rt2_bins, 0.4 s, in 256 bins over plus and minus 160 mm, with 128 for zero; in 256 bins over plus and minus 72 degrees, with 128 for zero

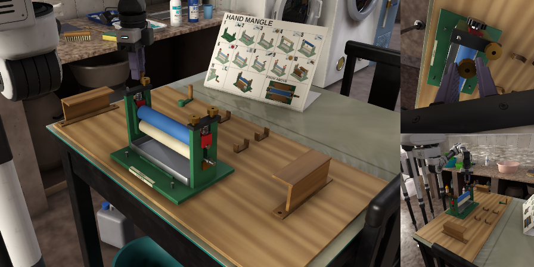R 541 85 251, 1 -1 -100, 84 54 0, 24. Base. Camera 5 -724 609, 59 64 -49, 73 -68 0

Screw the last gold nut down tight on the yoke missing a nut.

0 115 142 114 128 128 131 255 128 128 128
